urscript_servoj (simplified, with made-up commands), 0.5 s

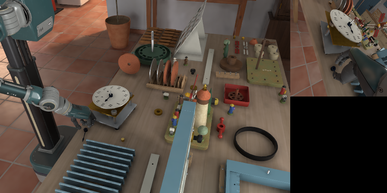R joints 89 84 -127 112 86 -20 -17, 412 -305 837, 0 -1 -100, 77 64 -1, 26, tips 15 26 124, 24 67 125, 7 67 125, -10 40 66, -21 39 60. Torso joints 732. Base. Camera 888 -1003 1622, -21 76 -62, 97 25 -2
servoj([1.5538, 1.4689, -2.2102, 1.9502, 1.4927, -0.3416, -0.2982])
rq_move(186)
set_thumb([0.015, 0.026, 0.124])
set_index([0.024, 0.067, 0.125])
set_middle([0.007, 0.067, 0.125])
set_ring([-0.010, 0.040, 0.066])
set_little([-0.021, 0.039, 0.060])
set_torso([0.732])
set_base([0.000, 0.000, 0.0000])

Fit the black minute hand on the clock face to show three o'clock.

servoj([1.3940, 1.4244, -2.1200, 1.8955, 1.5026, -0.2672, -0.3208])
rq_move(231)
set_thumb([0.015, 0.035, 0.124])
set_index([0.024, 0.057, 0.125])
set_middle([0.007, 0.058, 0.125])
set_base([0.000, 0.000, 0.0003])
